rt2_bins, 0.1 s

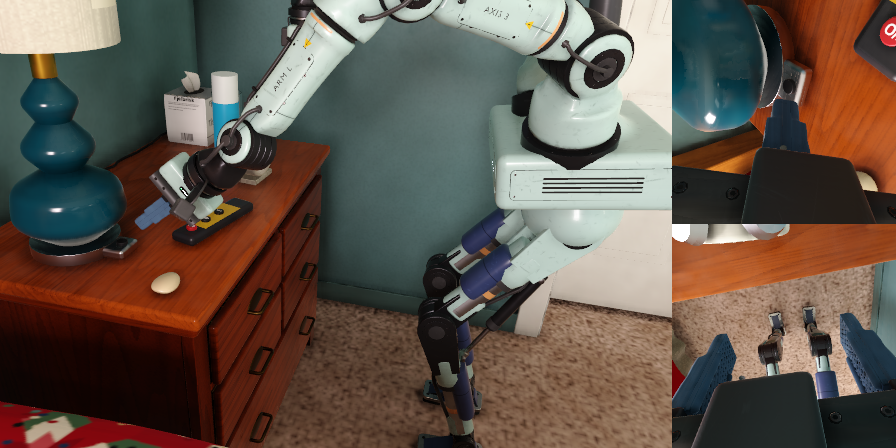R 429 -18 379, 0 0 -100, 0 -100 0, 94. L 564 399 241, 77 0 -64, -64 0 -77, 0. Camera 126 1066 630, 17 -87 -46, -97 -22 5

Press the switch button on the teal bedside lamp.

0 128 128 128 128 128 128 0 131 128 126 128 128 128 255
